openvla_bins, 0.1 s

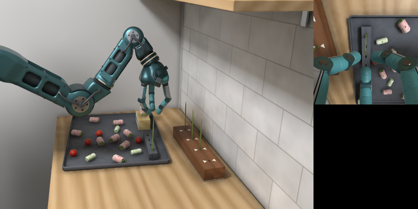R -11 15 1116, -2 94 35, -93 -14 33, 20, tips 0 -18 153, 16 9 152, -16 9 153. Base. Camera 587, 1 -94 -35

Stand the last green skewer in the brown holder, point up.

128 140 132 128 128 128 35 128 128 128 128 128 128 128 128 128 128 128 128
